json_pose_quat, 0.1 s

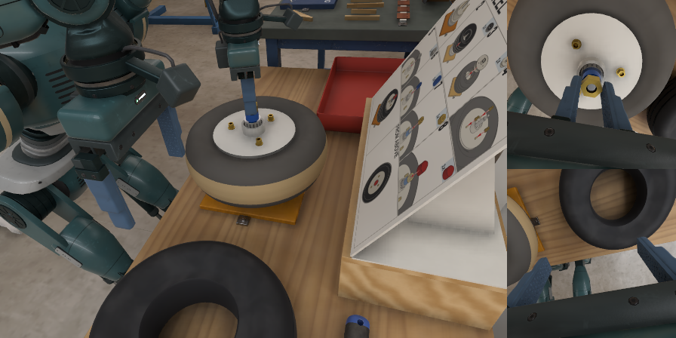R 457 -297 267, 1 -1 -100, 0 -100 1, 110. L 477 -13 200, 0 0 -100, 33 -95 0, 26. Base. Camera 685 -541 529, -29 70 -65, 95 30 -10
{"right": {"position": [0.457, -0.297, 0.267], "rotation": [0.003, 1.000, 0.001, 0.004], "gripper": 0.110}, "left": {"position": [0.477, -0.013, 0.200], "rotation": [0.000, -0.986, -0.165, 0.001], "gripper": 0.026}, "base": [0.000, 0.000, 0.000]}

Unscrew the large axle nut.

{"right": {"position": [0.457, -0.297, 0.266]}, "left": {"position": [0.479, -0.013, 0.201], "rotation": [-0.002, -0.912, -0.410, -0.001], "gripper": 0.000}}
